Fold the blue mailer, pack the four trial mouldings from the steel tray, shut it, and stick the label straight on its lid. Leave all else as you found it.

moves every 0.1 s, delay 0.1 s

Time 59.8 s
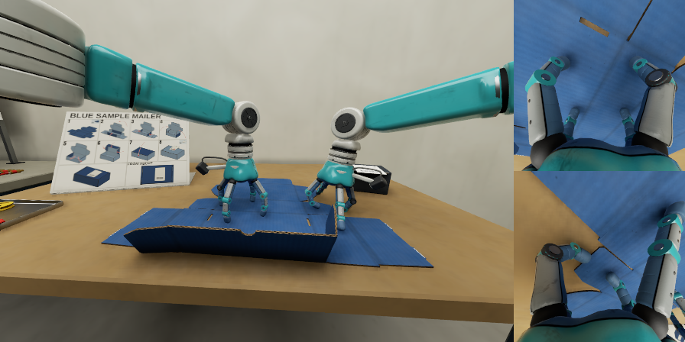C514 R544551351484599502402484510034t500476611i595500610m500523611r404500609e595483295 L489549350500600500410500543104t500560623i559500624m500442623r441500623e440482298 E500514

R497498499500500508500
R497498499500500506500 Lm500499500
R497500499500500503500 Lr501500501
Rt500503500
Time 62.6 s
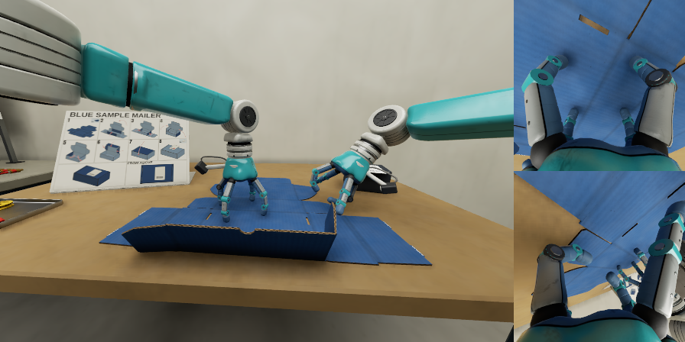C515 R540541351440579506421439507032t500477611i596500609m500523611r404500609e610490287 L489549350501600500410500543107t500560623i561500623m500440623r441500623e439481299 E500514

R499492501500501501500
R496486502500501502500
R490484502 Li493500502m500501500
R484485501
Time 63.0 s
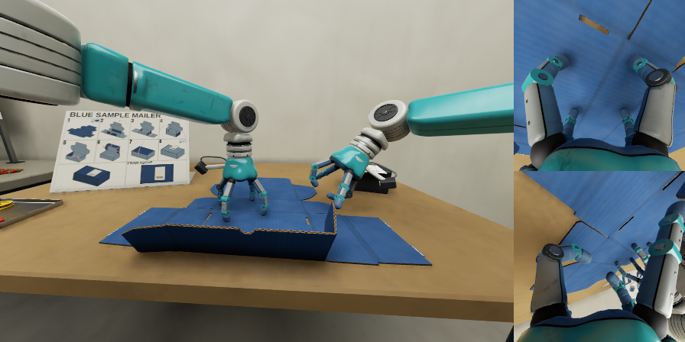C515 R538537352438578506422438508033t500477611i596500609m500523611r404500609e609488287 L489549350501600500410501543107t500560623i560500623m500440623r441500623e439481299 E500514

R478488502
R474492503e484493509
R471498503 Lr499500500
R470502503 Li493500501
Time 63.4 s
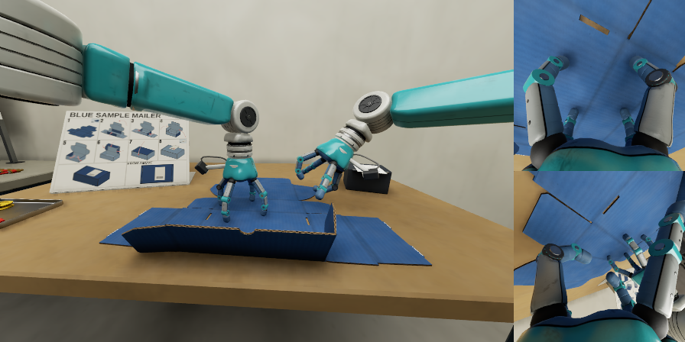C515 R526534353438578506422438508033t500477611i596500609m500523611r404500609e603486291 L489549349500600500410500543107t500560623i560500623m500440623r440500623e440481298 E500514

R470507503
R472510503 Lm500502500
R475515502
R480518502
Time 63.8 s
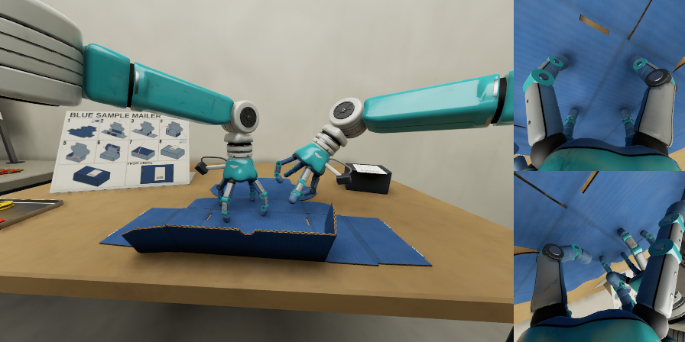C515 R515538354438578506422438508033t500477611i596500609m500523611r404500609e593489294 L489549349500600500410500543107t500560623i560500623m500440623r440500623e440481298 E500514

R486519502
R491516501
R495510501
R499502500
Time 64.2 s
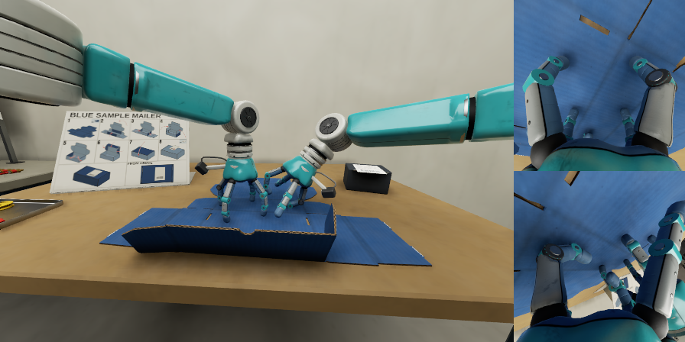C515 R510545354438578506422438508032t500478610i596500609m500523611r404500609e588493295 L489549349500600500410500543107t500560623i560500623m500440623r440500623e440481299 E500514

R505492499 Li493500502m500503501
R511482499e512486500
R517476499e518484497
R522478498
